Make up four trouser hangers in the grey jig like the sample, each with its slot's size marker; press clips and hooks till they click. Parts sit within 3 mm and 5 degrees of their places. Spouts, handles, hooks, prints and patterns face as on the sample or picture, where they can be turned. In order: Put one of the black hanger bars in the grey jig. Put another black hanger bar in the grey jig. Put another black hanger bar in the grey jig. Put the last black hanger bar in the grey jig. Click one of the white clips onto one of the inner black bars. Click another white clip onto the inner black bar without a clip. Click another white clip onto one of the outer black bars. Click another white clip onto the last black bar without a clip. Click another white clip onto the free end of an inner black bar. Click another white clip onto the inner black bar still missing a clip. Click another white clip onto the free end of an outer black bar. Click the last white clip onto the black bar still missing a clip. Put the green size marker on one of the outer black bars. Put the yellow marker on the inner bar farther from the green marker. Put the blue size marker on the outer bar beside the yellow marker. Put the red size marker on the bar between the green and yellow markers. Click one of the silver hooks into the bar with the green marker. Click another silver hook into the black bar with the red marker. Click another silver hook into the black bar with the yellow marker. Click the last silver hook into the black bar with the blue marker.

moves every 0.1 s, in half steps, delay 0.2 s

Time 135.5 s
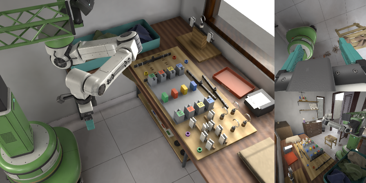C548 R443728417500600500529500404094e487683486

hold
R500496500
R500488500e500490500
R500478500e500478500
R498468500e500466500
R498458500e500460500
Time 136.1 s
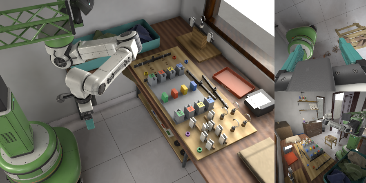C548 R443726417500600500529500404094e487681486

R500448500e498454500
R500450500e498454500
R500456500e500458500
R500458500e500458500
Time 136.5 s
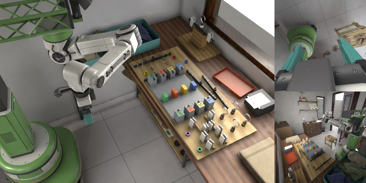C548 R443716417500600500529500404094e487672486

R500458500e500458500
R500460500e500460500
R500462500e500462500
R500462500e500462500
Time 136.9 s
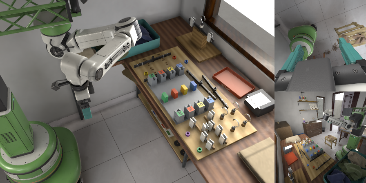C548 R443707417500600500529500404094e487663486

R500460500e500460500
R500458500e500458500
R500460500e500460500
R500462500e500462500
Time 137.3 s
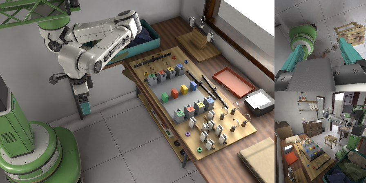C548 R443699417500600500529500404094e487655486

R500462500e500464500
R498464500e500464500
R498462500e500462500
R500460500e500462500
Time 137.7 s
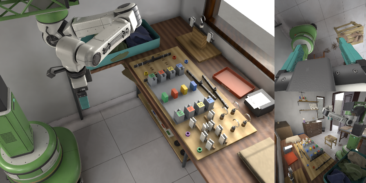C548 R443691417500600500529500404094e487647486

R500462500e500462500
R500464500e502464500
R500458500e500458500
R500458500e500458500
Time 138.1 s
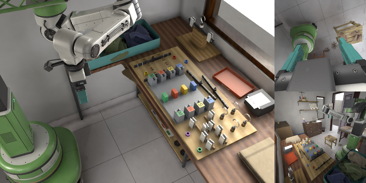C548 R443683417500600500529500404094e487639486

R500466500e502462500
R500476500e502470500
hold
hold
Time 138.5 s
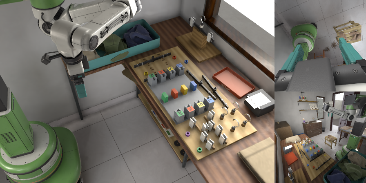C548 R443676417500600500529500404094e487631486

hold
hold
hold
hold
E509512
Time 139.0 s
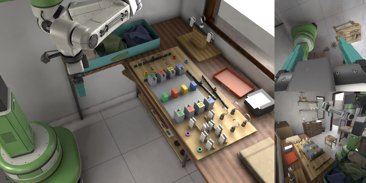C548 R443676417500600500529500404094e487631486

E529538
E552569
E568589
E567589
E550566
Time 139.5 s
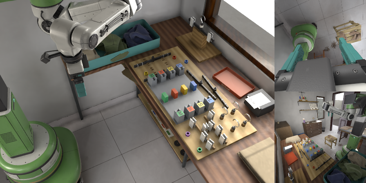C548 R443676417500600500529500404094e487631486

hold
hold
hold
hold
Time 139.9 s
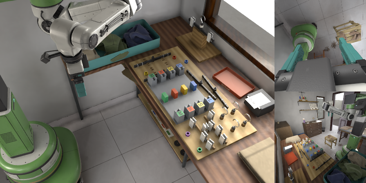C548 R443676417500600500529500404094e487631486

hold
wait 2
B501498500
B505494502
B510489503
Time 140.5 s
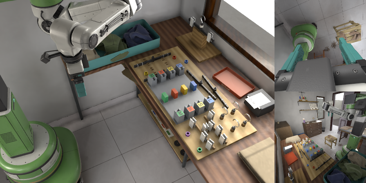C548 R443676417500600500529500404094e487631485

B515483505
B520477506
B525472508
B529467509
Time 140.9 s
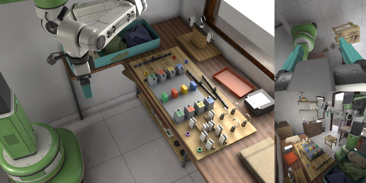C548 R452676414500600500530500405094e495631483

B532463510
B534460511
B537458512
B539456513
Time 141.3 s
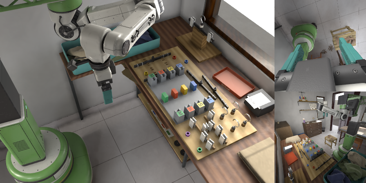C548 R472676406500600500533500406094e513631477

B540454513
B541453513
B541454513
B540455512
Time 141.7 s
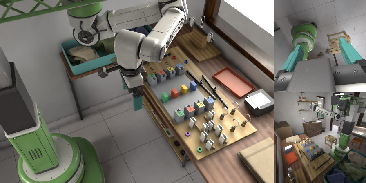C548 R497676399500600500537500407094e535631471

R497498501 B538457512
B536459511
B533462511
B530466510
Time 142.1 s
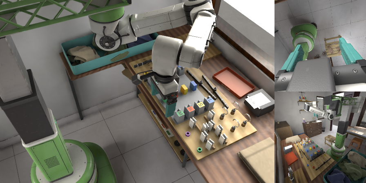C548 R522676392500600500540500409094e557631465

B526470508
B522475507
B517480506
B512485504
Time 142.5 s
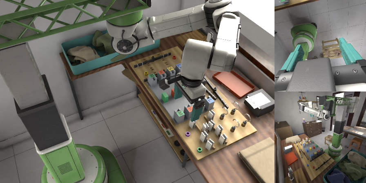C548 R540676388500600500543500410094e573631462

B507491502
hold
hold
hold
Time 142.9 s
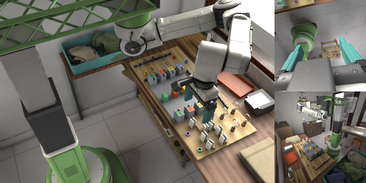C548 R545676387500600500543500410094e578631461

hold
hold
R510510520500508500500
R523524544500518500500
R536546564500524500500
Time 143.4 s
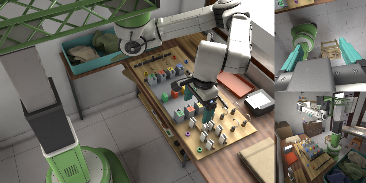C548 R545676387500600500543500410094e578632462

R539560570500528500500
R541568575500530500500
R542568578500530500500
R541568577500530500500e496556591
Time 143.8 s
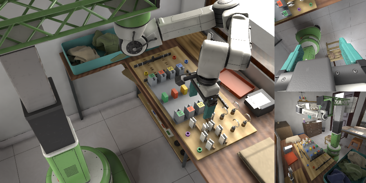C548 R552686400500600500526500403094e581643479

R541568575500530500460e489556592
R541568575500530500460e482556589
R541570577502528501460e476558591
R541568577503528499500e471554588
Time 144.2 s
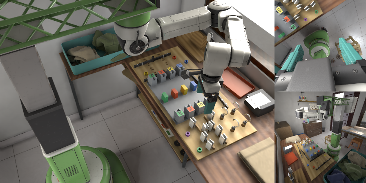C548 R561701416500600499504499400094e579656498

R541568575501530498460e464550585
R541568575500530500460
R543568576500530500460
R543566576501530498460
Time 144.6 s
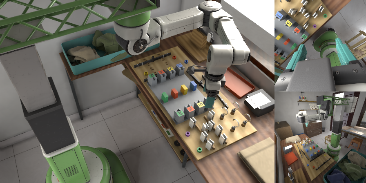C548 R570716432500600500483500401068e572667516

R541568575501530498467e449534564
R541568575500530500500e447524563
R541568575500530500500
R540570577500530500500
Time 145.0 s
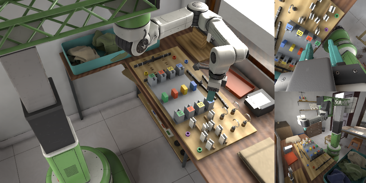C548 R579730448500600500462500407032e561675531

R541568575501530498500
R541568575501530498500
R543568576500530500500
R543568576500530500500e466514524
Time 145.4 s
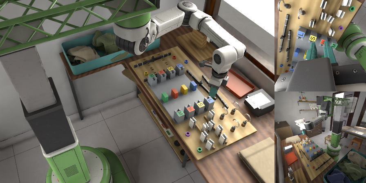C548 R587745464500600500443500418022e551681539

R541568575501530498500
R541568575501530498500
R541568575500530500500
R541568575500532500500
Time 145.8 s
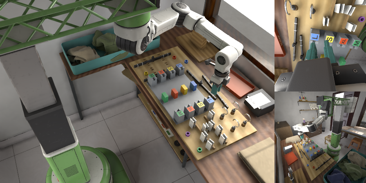C548 R596759480500600500427500432022e545685543

R540568577501532498500
R540568577501530498500
R542564574501528498500e499522493
R537556562501526498500e505520489
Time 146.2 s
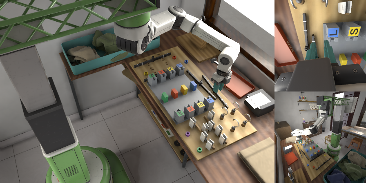C548 R605774496499600500414499450022e542691544

R528544549500520500500e505518489
R514524527500512500500
hold
R500498500501500498500
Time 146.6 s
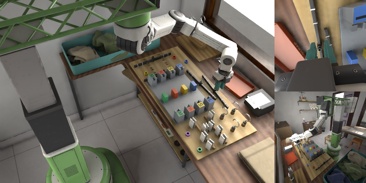C548 R611785508499600500407499464022e543695541

R500498500
hold
R500514500500500500496
R500542500
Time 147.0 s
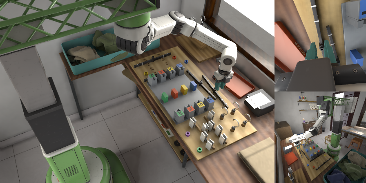C548 R612785509500600500406500465022e543695542

R499560497
R499560497
R498544499
R500522500
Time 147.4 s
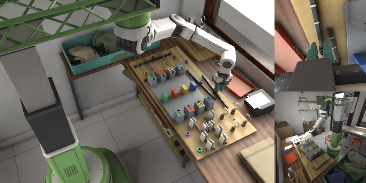C548 R612794509499600500406499465018e543701538

hold
hold
R500498500500500500482
hold
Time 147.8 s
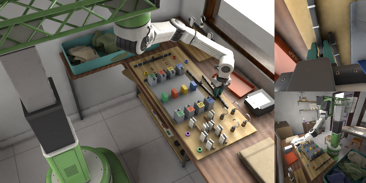C548 R612798509500600500406500465018e543703537

hold
hold
hold
hold
R496484500e498486508
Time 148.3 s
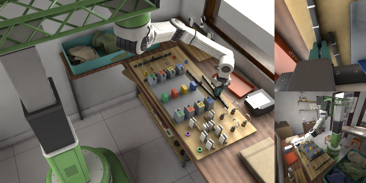C548 R612798509500600500406500465009e543703537

R491456500501498498500e491470522
R476434499e478458536
R453424497500498500500e462454546
R433428497499496502500e449454551
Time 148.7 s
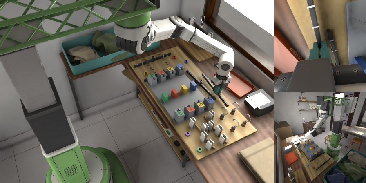C548 R609791509501600500407501464009e541698541

R418438496499494502500e441460549
R409458496499494502500e434472544
R400480496499494502500e428482539
R395496496499494502500e424492532
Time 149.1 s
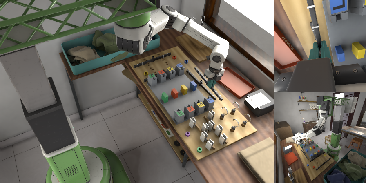C548 R593778508501600500408501461009e529689551

R393502495499494502500e424496528
R405504494e431498522
R424504497500496500500e444498515
R450502498
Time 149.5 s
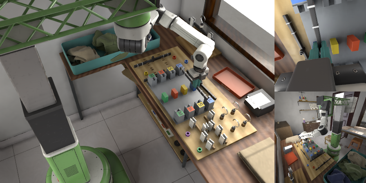C548 R572778507501600500409500458009e514688557

R476500499
hold
hold
hold
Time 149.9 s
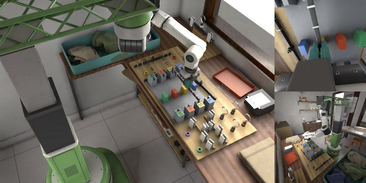C548 R566778507501600500410500456009e509688559

R501508498499498502500
R501516498
R501520498
R500520500
R500518500
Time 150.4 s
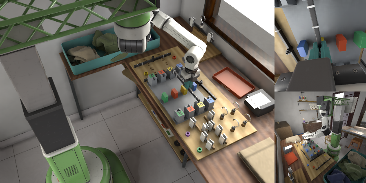C548 R566781507500600499410499456009e509690558

R500516500
R500508500
hold
hold
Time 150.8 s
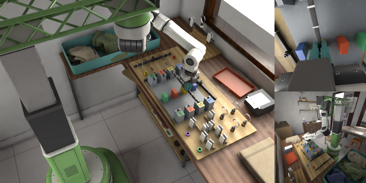C548 R566784507500600500410500456009e510692557

R500500500500500500500
hold
hold
hold
R500500500500500500510
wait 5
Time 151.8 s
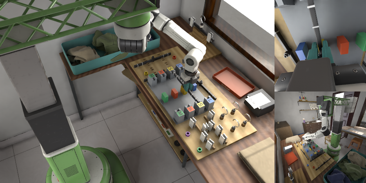C548 R566784507500600500410500456019e510692557

R500488500
R502460501500498500500
R512438508
R533436518500498500500
R554460531500498500511
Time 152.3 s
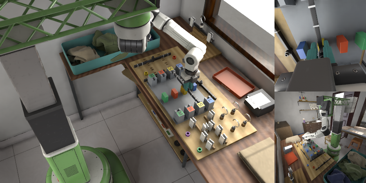C548 R566779507500600500410500455019e509688559

R569506540500496500500
R578544546500496500500e542526482
R582562546500496500500e549534477
R577558544501496498500e548534474
